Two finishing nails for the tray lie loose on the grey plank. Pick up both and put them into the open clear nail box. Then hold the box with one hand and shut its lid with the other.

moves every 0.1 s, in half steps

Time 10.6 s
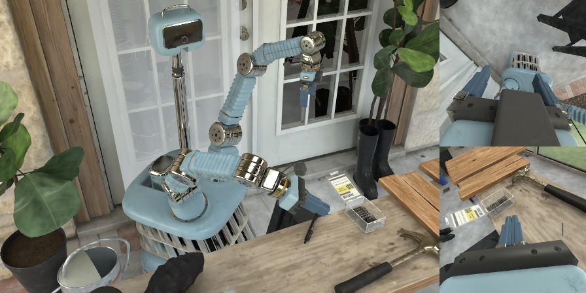C535 R567702465584552487485501401001e468709525 L579711630500600500455500411094e527692676

R609494546499530506500
R605494545499528506500
R597496540499526506500
R575494533498522504500
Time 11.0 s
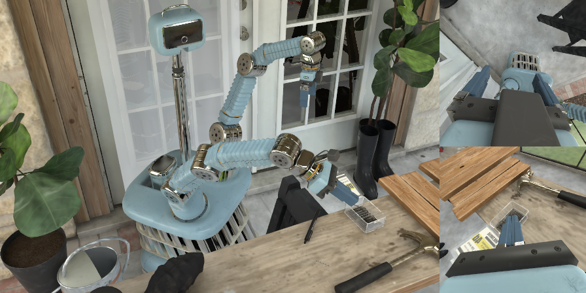C535 R587702473578556472467499406001e484709531 L579711630500600500455500411094e527692676

R553494524499516502500
R525494513
R509498505
hold
hold
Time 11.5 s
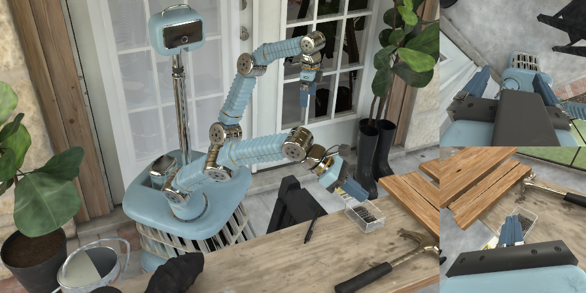C535 R592702475576556468462499407001e494712534 L579711630500600500455500411094e527692676

hold
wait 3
R496498500
hold
hold
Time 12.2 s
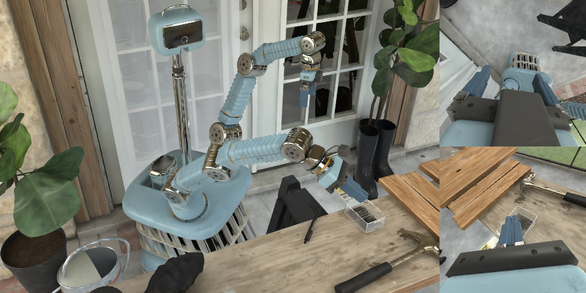C535 R592702475576556468462499407001e493712534 L579711630500600500455500411094e527692676

hold
R504508502501500503500
R507518499
R513530498503500504500
R511530497504500505500
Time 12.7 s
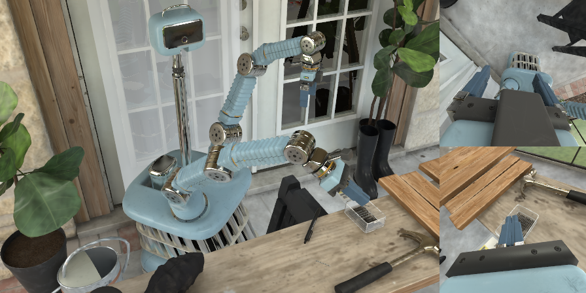C535 R593706474575558469462499407001e494713534 L579711630500600500455500411094e527692676

R513530498
R510526498503500504510
R503514499501502503508
hold
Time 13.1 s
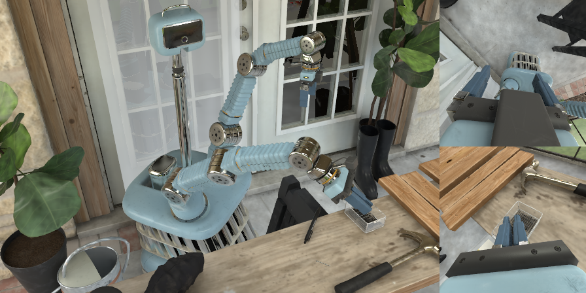C535 R596711474574560470462500408010e497715533 L579711630500600500455500411094e527692676

R498498504500500500500
hold
hold
hold
hold
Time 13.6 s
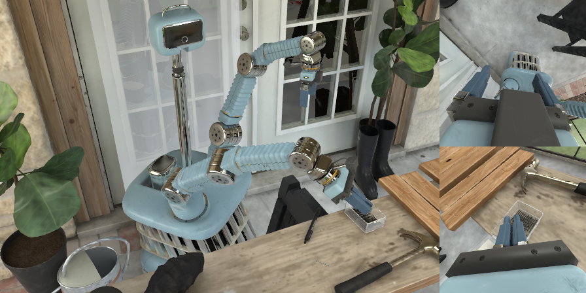C535 R596711474574561470462500408008e496715533 L579711630500600500455500411094e527692676

R494480503499500497500
R487462502496500495500
R472442497493500492500
R457438484492502489532
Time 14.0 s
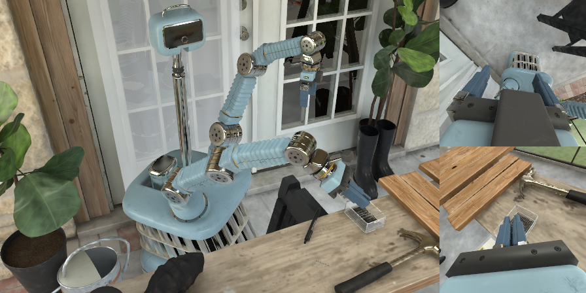C535 R592704473576557468462499408008e495714534 L579711630500600500455500411094e527692676

R439460457496504491500
R428490430497506494500
R423512414498508495500
R423512414498508495500
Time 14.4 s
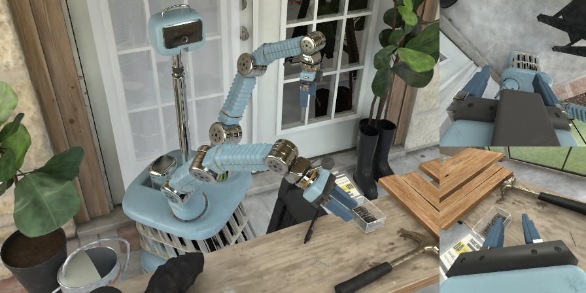C535 R579703459577552463458499409040e484710530 L579711630500600500455500411094e527692676

R422512416500508496500
R423512414500508496500
R426512418498508495500
R432510423497506496500
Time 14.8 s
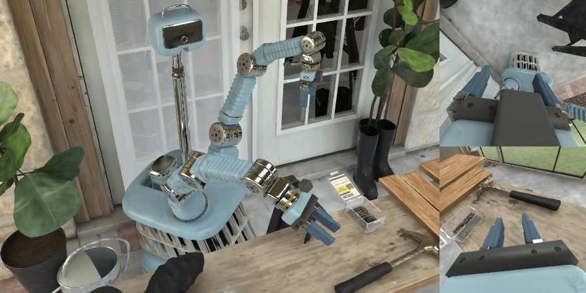C535 R564706442577550459453500412040e476712524 L579711630500600500455500411094e527692676

R447506442499506497500
R464504461
R482500483
hold
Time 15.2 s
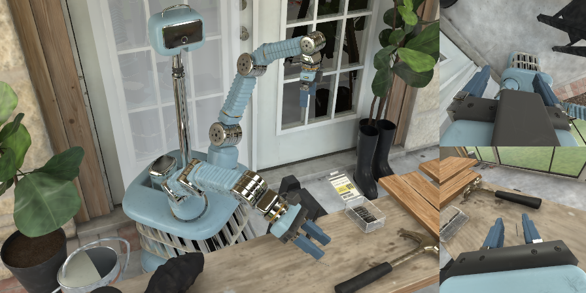C535 R558707435576549458451500413040e475715520 L579711630500600500455500411094e527692676

R498496504
hold
R499496502
hold
hold
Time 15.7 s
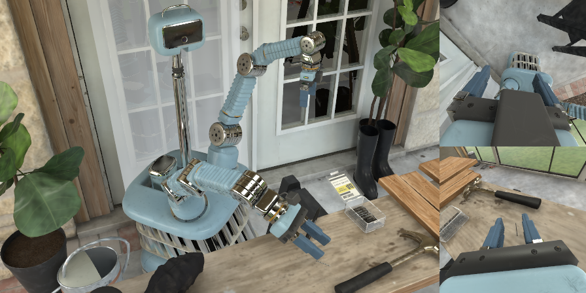C535 R558707435576549458451500413040e475715520 L579711630500600500455500411094e527692676

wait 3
R500496504
R502496505
hold
hold
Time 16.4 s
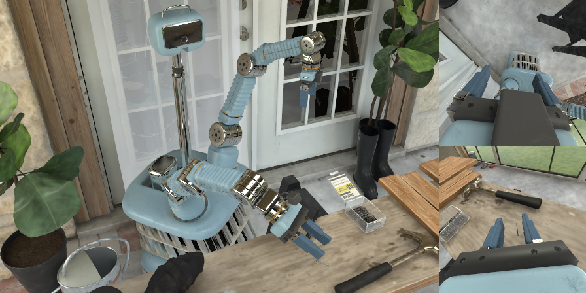C535 R558707435576549458451500413040e475715520 L579711630500600500455500411094e527692676

hold
R501510498498500499478
R505524496
R506532497
R506532497
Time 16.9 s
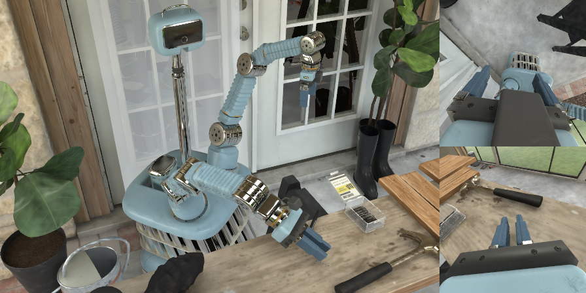C535 R559711434576549457451500413018e472714520 L579711630500600500455500411094e527692676

R503526499
R500520500e487500495
R498510504e488502496
Re497502496
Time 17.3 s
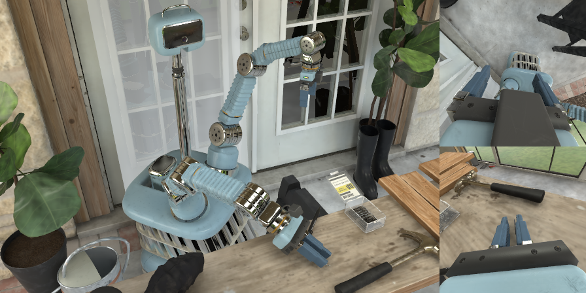C535 R559716434576548457451500413018e469713520 L579711630500600500455500411094e527692676

hold
R500502500502500501482
hold
hold
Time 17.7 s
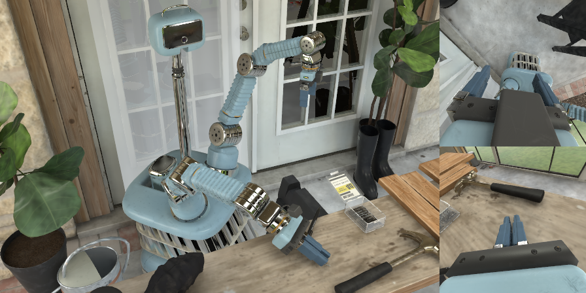C535 R559716434576548457451500413002e469713520 L579711630500600500455500411094e527692676

hold
hold
hold
R504488509499498502500
R510472515497498501500
